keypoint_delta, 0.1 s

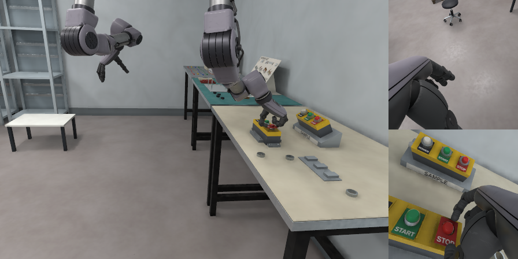R 334 343 1015, 0 99 17, 100 1 -4, 23, tips 14 20 108, 23 71 110, 5 44 67, -12 41 60, -27 39 55. L -375 188 1274, 23 92 33, 95 -28 13, 96, tips 15 12 123, 26 -105 124, 5 -106 125, -16 -106 122, -40 -102 103. Base. Camera 1211, 1 34 94, 100 -4 0

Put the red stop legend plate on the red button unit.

R500506500515500499485500501t500503499i500497499m500500500r500500500l500500500 L500500500 B500500500
